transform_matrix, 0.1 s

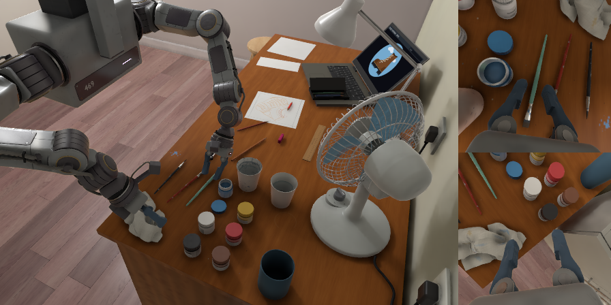R 407 -285 121, 43 25 -87, 87 -36 33, 54. L 425 -34 37, -7 -57 -82, -99 12 0, 24. Base. Camera 759 -624 749, -31 66 -68, 90 43 1
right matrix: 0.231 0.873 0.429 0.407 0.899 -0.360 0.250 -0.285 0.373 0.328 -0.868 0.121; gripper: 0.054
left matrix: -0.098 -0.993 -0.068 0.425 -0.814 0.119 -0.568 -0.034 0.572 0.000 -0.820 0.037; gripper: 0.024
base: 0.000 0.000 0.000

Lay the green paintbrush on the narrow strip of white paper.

right matrix: 0.230 0.874 0.428 0.407 0.899 -0.359 0.249 -0.286 0.372 0.327 -0.869 0.121
left matrix: -0.108 -0.991 -0.075 0.422 -0.813 0.132 -0.568 -0.047 0.573 -0.001 -0.820 0.017; gripper: 0.016
